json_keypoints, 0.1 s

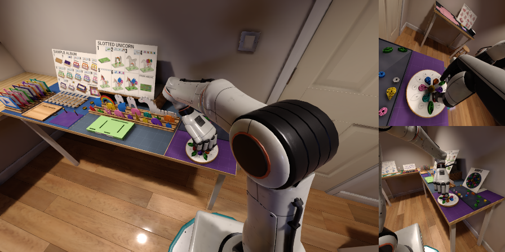R 426 217 67, 0 1 -100, -42 -91 -1, 25, tips 21 34 177, 22 99 178, 9 62 105, -14 57 94, -30 56 84. Camera 19 178 611, 68 17 -71, 25 -97 0
{"arm": {"points": [426.1, 216.2, 186.7, 435.1, 237.6, 66.8, 416.1, 196.6, 66.5], "thumb": [21.0, 33.9, 176.6], "index": [21.8, 99.0, 178.0], "middle": [9.2, 61.6, 105.2], "ring": [-14.1, 56.9, 93.7], "little": [-30.2, 55.6, 84.1]}}

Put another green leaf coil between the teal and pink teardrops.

{"arm": {"points": [462.0, 179.9, 186.9, 469.5, 202.1, 67.0, 455.5, 158.8, 66.8], "thumb": [21.3, 33.8, 176.6], "index": [21.6, 99.3, 177.9], "middle": [9.1, 62.0, 104.8], "ring": [-14.0, 56.9, 93.5], "little": [-30.6, 56.3, 83.5]}}
